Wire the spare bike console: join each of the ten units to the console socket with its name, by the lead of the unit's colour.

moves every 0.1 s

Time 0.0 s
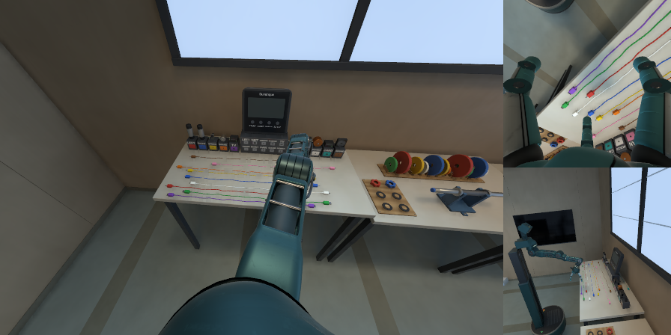C545 R548656361500600500485500599148t500416653i573542653m427542653e525578319 E492545

Rt500501500i499499500m501499500
Rt500506500i492495501m508495501
Rt500525506i475486506m525486506
Rt500538507i475485505m525485505
Rt500538504i475485502m525485502
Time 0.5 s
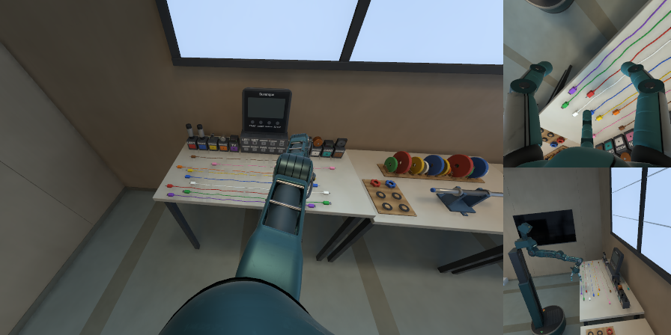C545 R548656361500600500485500599106t500439658i554531657m446531657e525578319 E492545

Rt500542496i475485499m525485499
Rt500543487i479488497m521488497
Rt500542480i483490496m517490496
Rt500537473i490494496m510494496
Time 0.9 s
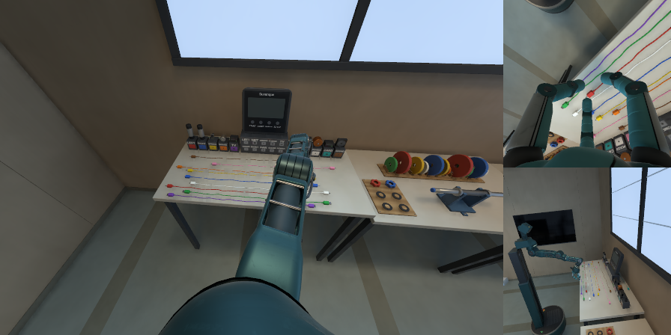C545 R548656361500600500485500599029t500494647i527516655m473516655e525578319 E492545

Rt500530470
Rt500523474
Rt500515482
Rt500506487
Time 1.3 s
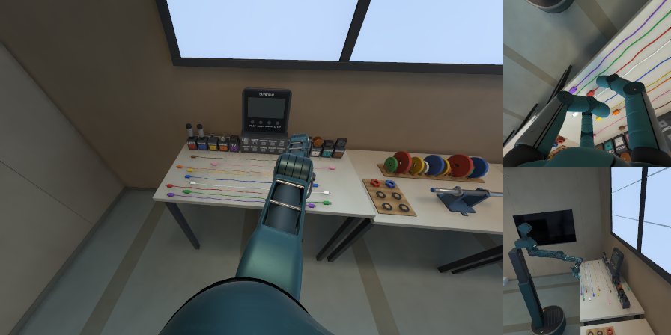C545 R548656361500600500485500599036t500528614i522513653m478513653e525578319 E492545

Rt500502492
R501500500t500500494
R504502500501501500500t500499496
R509505500502503499500
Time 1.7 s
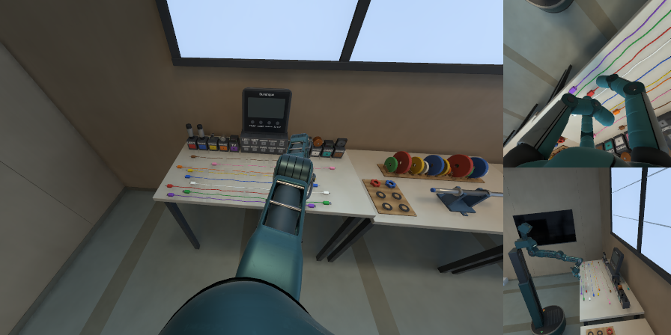C545 R548656361500600501486499599037t500529605i522513653m478513653e525578319 E492545

R514508500503505499500
R521510499504508498500
R527512498506510497500
R532514496507511497500t500501501e516519488
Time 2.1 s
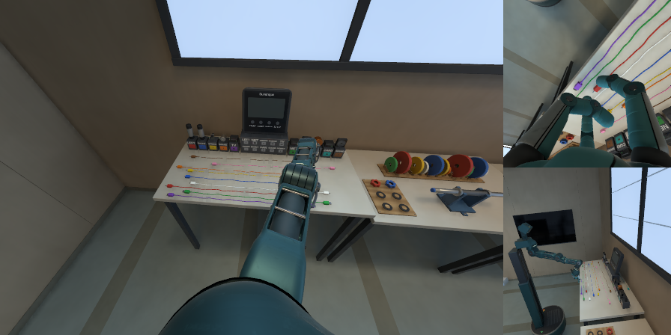C545 R557660361503600507497493600036t500528604i522513653m478513653e529585315 E492545

R536516493508513497500e518527484
R541518489509515496500t500501501
R544518486510516495500t500500502
R545517481510517494500
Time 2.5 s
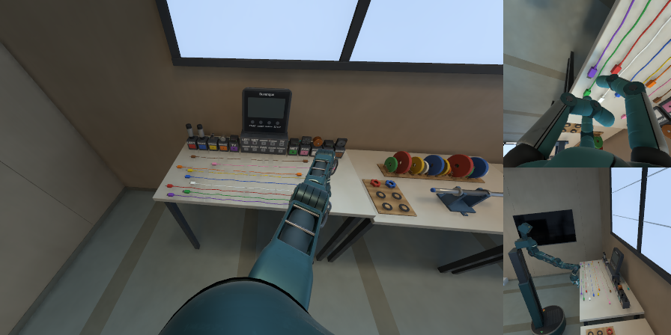C545 R574667357512598518517480596037t500530606i522513653m478513653e537598307 E492545

R546517475510519494500t500500501
R546516469511520494500
R544514464511520493500
R541512459511520493500
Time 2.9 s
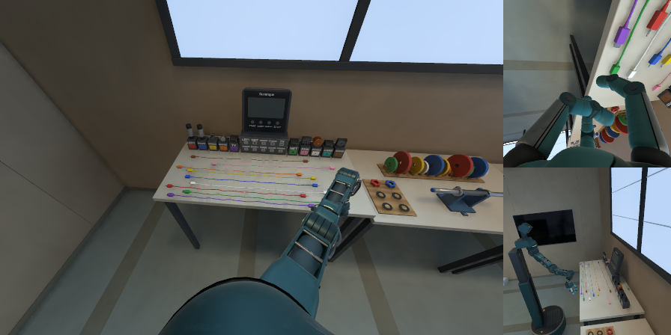C545 R594674344527592527541463583037t500530606i522513653m478513653e543613293 E492545

R537509455511520493500
R533507451510520493500
R528504450510520493500
R522502449509520493500
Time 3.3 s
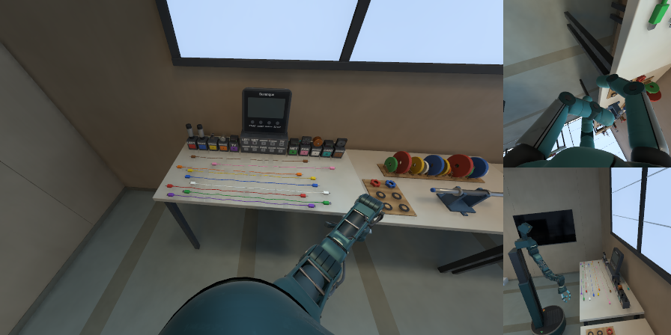C545 R610677324545584530559447561037t500530607i522513653m478513653e543628276 E492545

R517500449509519493500
R512498451508517493500
R508496454507516493500
R504495458507515494500
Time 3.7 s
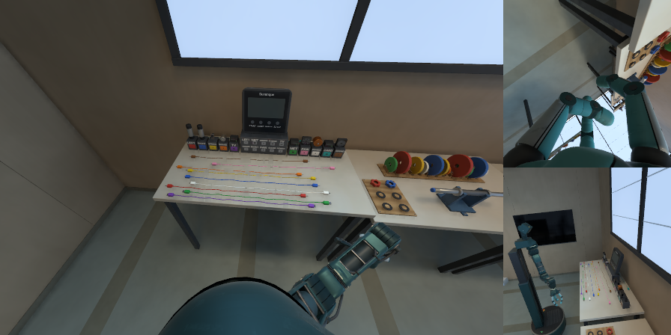C545 R616676302560575526566434537037t500530606i522513653m478513653e537638262 E492545

R501495462506513495500
R499495467505511496500
R498495472504509496500
R498496478503507497500
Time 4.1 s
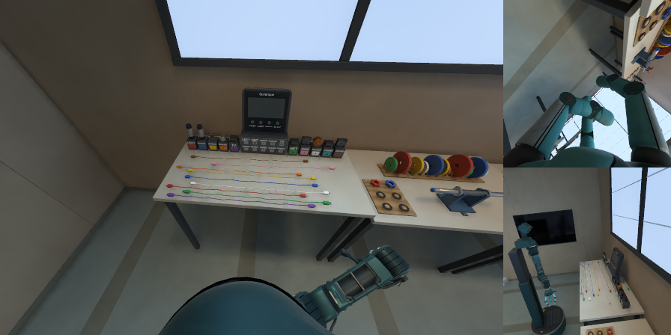C545 R616674287569569521566428520037t500529607i522513653m478513653e531643253 E492545

R498497485502506498500
R499498492
R499500497
R500500499500500500500
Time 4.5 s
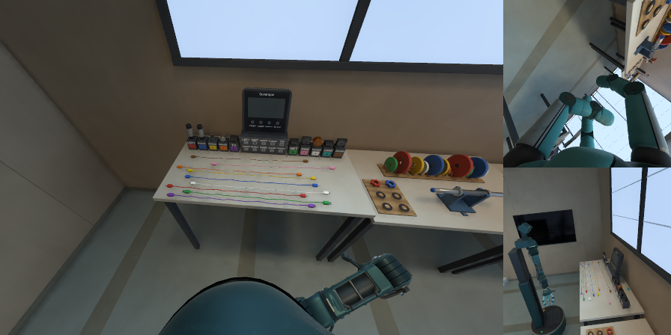C545 R616673283571567519566426515037t500530606i522513653m478513653e529644251 E492545

R500500500
hold
hold
hold
R500501500e498496499
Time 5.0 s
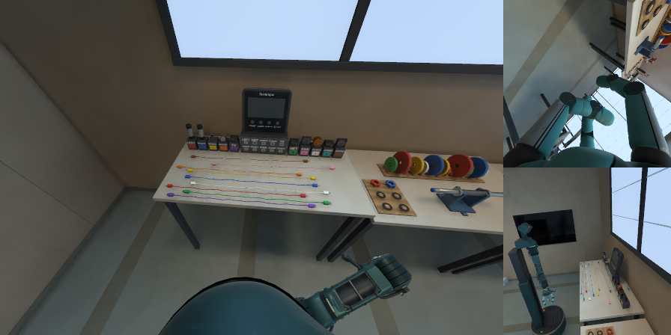C545 R616673283571567519566426515037t500530606i522513653m478513653e529644251 E492545

Re496491498
Re495487498
Re495485498
Re495484498
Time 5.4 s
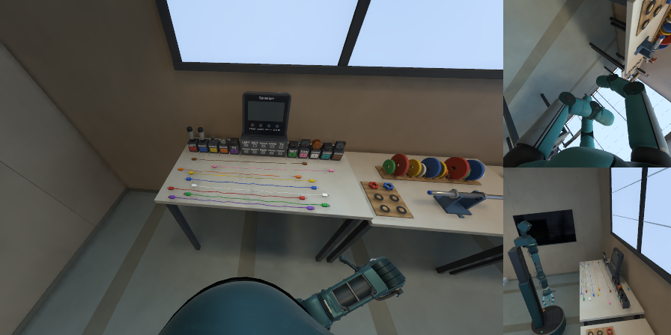C545 R616680283572567519566426515037t500530607i522513653m478513653e527646251 E492545

Re495483498
Re495483498
Re496484499
R500499500e497487499
